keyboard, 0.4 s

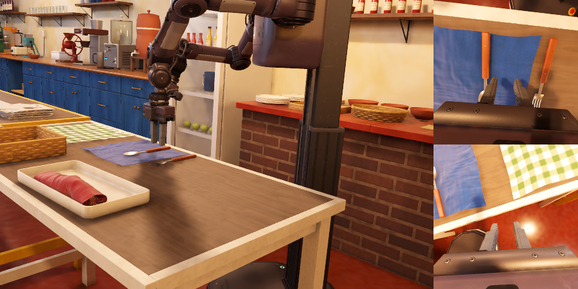R -223 261 1669, -32 91 -28, -53 7 85, 30. L -178 311 1367, 0 100 0, 71 0 -70, 32. Base. Camera 362, 1 22 97, 100 -5 0

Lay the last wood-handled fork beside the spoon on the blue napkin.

L> d48 f3 s48 q1
